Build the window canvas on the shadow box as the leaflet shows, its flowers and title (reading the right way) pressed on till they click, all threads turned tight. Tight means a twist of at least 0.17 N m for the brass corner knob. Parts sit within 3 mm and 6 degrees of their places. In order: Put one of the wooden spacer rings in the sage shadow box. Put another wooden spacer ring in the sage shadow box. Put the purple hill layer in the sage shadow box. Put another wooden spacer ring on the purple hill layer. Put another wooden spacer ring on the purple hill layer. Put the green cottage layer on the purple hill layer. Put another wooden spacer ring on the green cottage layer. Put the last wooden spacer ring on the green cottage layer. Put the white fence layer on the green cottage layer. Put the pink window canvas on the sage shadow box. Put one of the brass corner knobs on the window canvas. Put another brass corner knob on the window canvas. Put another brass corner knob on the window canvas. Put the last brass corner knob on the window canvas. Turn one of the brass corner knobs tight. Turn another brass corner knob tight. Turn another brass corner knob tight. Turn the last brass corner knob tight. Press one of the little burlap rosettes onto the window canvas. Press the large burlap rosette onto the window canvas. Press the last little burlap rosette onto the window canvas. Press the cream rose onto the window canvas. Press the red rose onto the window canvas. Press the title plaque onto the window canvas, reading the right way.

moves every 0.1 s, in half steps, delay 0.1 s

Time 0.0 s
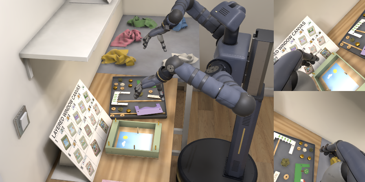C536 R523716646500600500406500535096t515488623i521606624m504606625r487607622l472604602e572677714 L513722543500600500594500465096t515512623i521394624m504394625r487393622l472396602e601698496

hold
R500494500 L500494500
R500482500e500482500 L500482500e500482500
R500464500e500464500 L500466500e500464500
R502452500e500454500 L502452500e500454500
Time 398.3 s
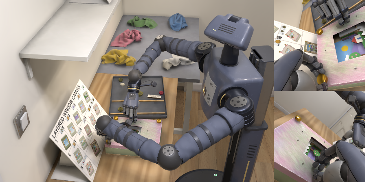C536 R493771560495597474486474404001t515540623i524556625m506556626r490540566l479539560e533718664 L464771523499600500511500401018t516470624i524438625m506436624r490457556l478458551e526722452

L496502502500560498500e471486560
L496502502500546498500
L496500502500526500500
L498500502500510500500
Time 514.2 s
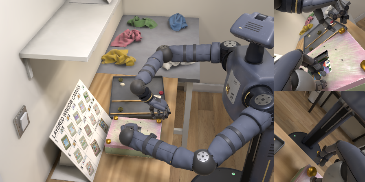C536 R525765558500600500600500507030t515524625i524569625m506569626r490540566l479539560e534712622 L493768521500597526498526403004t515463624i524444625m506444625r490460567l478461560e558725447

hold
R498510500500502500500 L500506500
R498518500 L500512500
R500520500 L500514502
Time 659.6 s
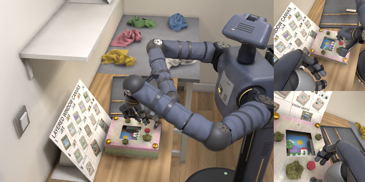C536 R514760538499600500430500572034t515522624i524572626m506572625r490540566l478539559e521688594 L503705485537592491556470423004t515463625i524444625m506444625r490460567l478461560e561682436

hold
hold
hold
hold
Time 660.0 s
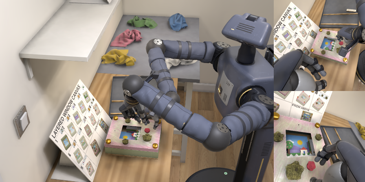C536 R514760538500600500430500572034t515522624i524571625m507572625r490540566l478539559e521688595 L503705485538592491556470423004t515463625i524444625m506444625r490460567l478461560e561682436

Rt500496501i499505502m499496498
Rt500486502i497516502m498483487
Rt500474500i494526500m499474469
Rt500471498i493527497m500477460
Rt500479497i494518496m501490469
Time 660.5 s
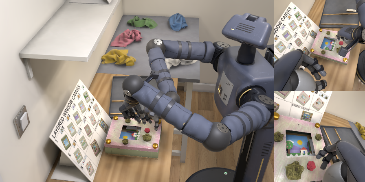C536 R514760538500600500430500572047t514509626i521588627m505554610r490540566l478539559e521688595 L503705485538592491556470423004t515463625i524444625m506444625r490460567l478461560e561683435

Rt501489498m501498481
Rm501500491
Rm500500495
Rm500500498
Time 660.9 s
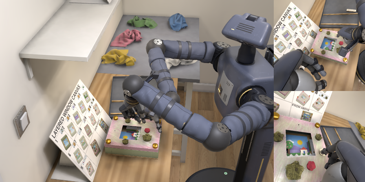C536 R514760538500600500430500572070t515488623i515602625m506543576r490540566l478539559e521688595 L503705485538592491556470423004t515463625i524444625m506444625r490460567l478461560e561683435

hold
hold
R502494506500494500500t500510502i500495501
R501490516500486500500
R501498534500470500500i500497500e498482548
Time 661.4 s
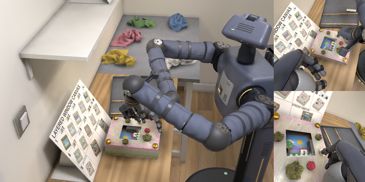C536 R514759538500600500429500571067t516490623i515600626m506543574r490540566l478539559e521688595 L503706485538592491556470423004t515463625i524444625m506444625r490460567l478461560e561683435

R504510548500456500500t499505500e499482570
R506516559500446500500e504482587
R505518565500440500500t500503499i500506498
R505518567500438500500t500504500i500509498
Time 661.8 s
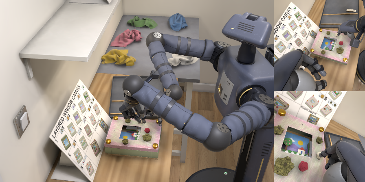C536 R515761547500600500412500547054t515499625i515593627m506543574r490540566l478539559e521684608 L503706485538592491556470423004t515463625i524444625m506444625r490460567l478461560e561682435

R505518567500440500500t500504499
R505518567500440500500t500506495
R507518567500440500500t500506493e549500624
R507520567500440500500t500504493e563506627
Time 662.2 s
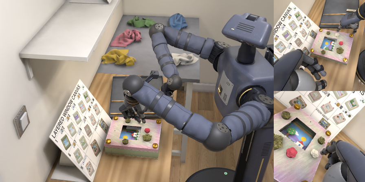C536 R516765561500600500400500503052t515505623i515601625m506543574r490540566l478539559e527684633 L503705485538592491556470423004t515463625i524444625m506444625r490460567l478461560e561682435

R507518565500438500500t500504493e578532632
R507518565500438500500t500505491e596558637
R505520567500440500500t501506492e607564624
R505522569500440498500t501506494e607552596
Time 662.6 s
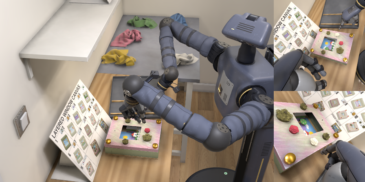C536 R518769575500600500409500459046t515512613i515601625m506543574r490540566l478539559e543690661 L503705485538592491556470423004t515463625i524444625m506444625r490460567l478461560e561682435

R505520567500440500500t501510497e599524574
R504516558500444500500e577510548
R502514552500448500500e558500532
R502514550500452500500t501504499e546506523
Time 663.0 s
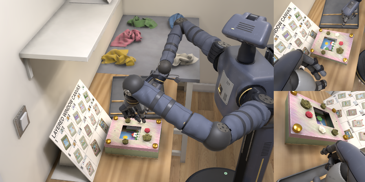C536 R519773589501600500434501425036t517522607i515601625m506543574r490540566l478539559e563697677 L503705485538592491556470423004t515463625i524444625m506444625r490460567l478461560e561682435

R502514550500454502500e541516519
R504514548500454500500e531522516
R506516553500448500500t500502500e521520510
R506518561500442500500e512514505
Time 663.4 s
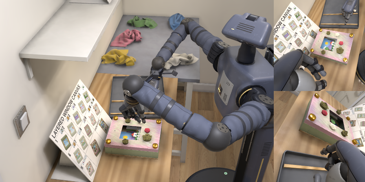C536 R519776599500600500462500407032t517525606i515601625m506543574r490540566l478539559e572700681 L503705485538592491556470423004t515463625i524444625m506444625r490460567l478461560e561682435

R505518565500438500500e502510502
R505518563500436500500t500498500
R505518563500436500500t500502499i500487503m500500498r500500499l500500499
R505518565500438500500t500501500i500496500m500501500r500499500l501500500
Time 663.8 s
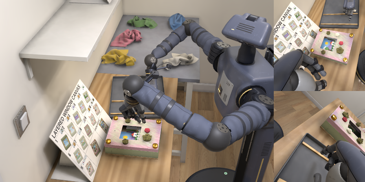C536 R521780613500600500505500400031t517526606i515601625m506543574r490540566l478539559e574703682 L503706485538592491556470423004t515463625i524444625m506444625r490460567l478461560e561683435

R505520565500440500500t500501500m500500501r500499500
R506518561502442500500i500504498m500500501r500500501l500500501
R504514550502450500500i500504498
R503512538502464500500i500504498
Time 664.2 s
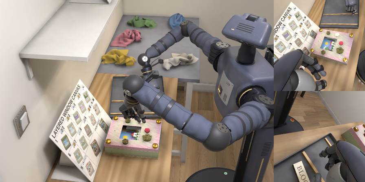C536 R522784626500600499547499412026t517527606i515593627m506544575r490540566l479539559e570703680 L503705485538592491556470423004t515463625i524444625m506444625r490460567l478461560e561683436

R503508520502478500500i500504498
Rt500502499i500497501m500500499r500500499l501500499
R500500502t501511495i501478501m500500497r500500497l501500497
Rt502519491i502461497
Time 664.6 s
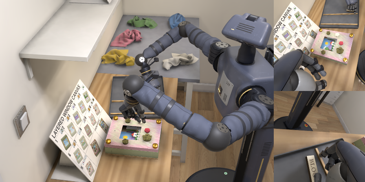C536 R523785631500600500562500422026t517528606i515593627m506544574r490540566l478539560e567704679 L503705485538592491556470423004t515463625i524444625m506444625r490460567l478461560e561683436

Rt502517492i503462495m500500497r500500497l501500497
Rt501511496i502477494m500500497r500500497l501500498
Rt501507499i501491494m500500497r500500497l500500498
Rt501506500m500500497r500500497l500500498
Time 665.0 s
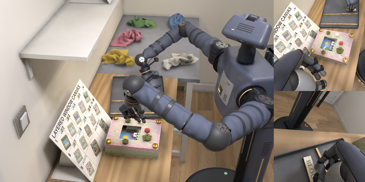C536 R522785632500600500562500422000t519546598i518552624m506544570r490540563l479539556e567704679 L503706485538592491556470423004t515463625i524444625m506444625r490460567l478461560e561683435

Rt499486508i497537498m500500505r500500504l500500504
Rt498487508i497536497
Rt498489507i498527495
R500510504i499505492
